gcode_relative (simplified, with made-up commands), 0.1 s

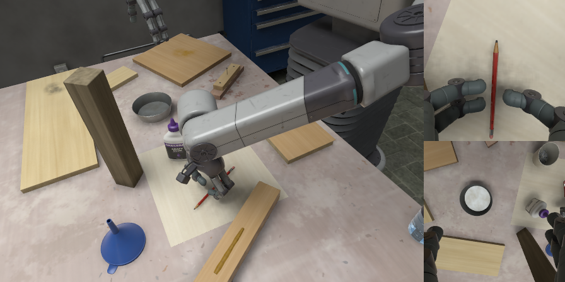R 657 -171 312, 0 0 -100, 0 100 0, 126, tips 0 -75 146, 12 74 147, -12 74 147. L 717 136 25, 0 0 -100, 25 -97 0, 18, tips 0 18 129, 12 -17 130, -12 -17 130. Camera 920 508 612, -37 -60 -71, -81 59 -8

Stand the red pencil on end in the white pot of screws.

T2 G91 G1 X-0.1 Y0.4 Z-6.5 A0.2 B0.1 C0.0 S16.2
T2 M100 (thumb) 0.0 -2.3 -0.5
T2 M100 (index) 0.0 1.8 -0.5
T2 M100 (middle) 0.0 1.8 -0.5
